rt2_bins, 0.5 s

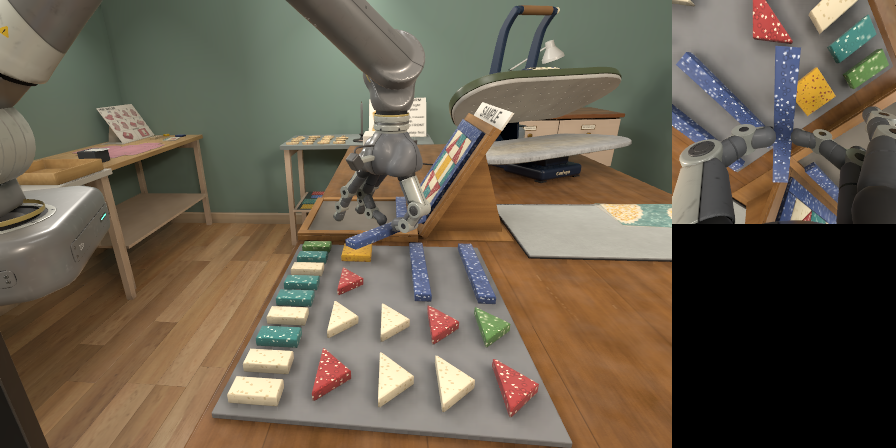R 651 13 71, -1 2 -100, -40 92 2, 18, tips 0 -22 158, 30 107 169, 0 19 160, -30 107 170. Base. Camera 365 -609 340, 26 89 -36, 95 -30 -4

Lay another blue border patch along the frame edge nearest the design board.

0 114 171 128 127 128 56 250 128 128 128 128 128 128 128 128 128 128 128 128 128 128 128
